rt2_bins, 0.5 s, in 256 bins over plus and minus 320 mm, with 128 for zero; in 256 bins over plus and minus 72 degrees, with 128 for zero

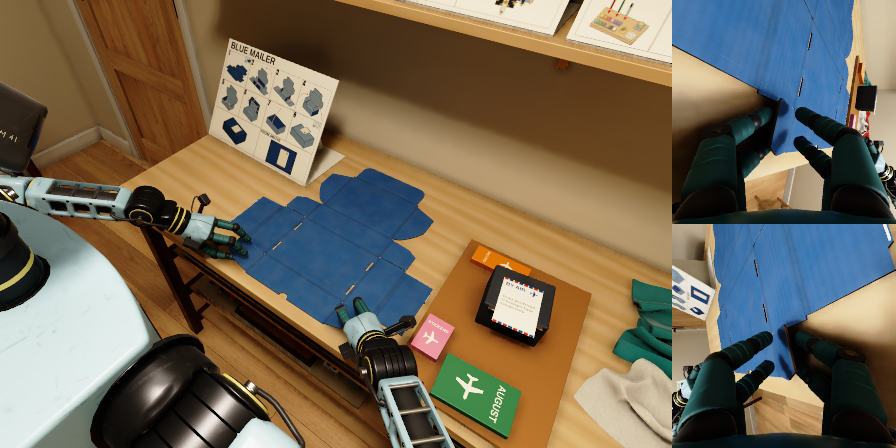R 416 -181 28, 50 59 -63, -21 -63 -75, 22, tips 19 -19 131, 19 19 131, -19 17 130, -19 -19 131. L 417 144 28, 49 -61 -63, 20 -62 76, 22, tips 19 19 131, 19 -19 131, -19 -17 131, -19 19 131. Base. Camera 49 -388 743, 57 39 -72, 58 -81 2

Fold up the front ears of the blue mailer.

0 128 128 128 128 128 128 205 128 128 128 128 128 128 128 128 128 128 128 128 128 128 128 129 128 128 203 128 128 128 128 128 128 128 127 128 128 128 128 128 128 128
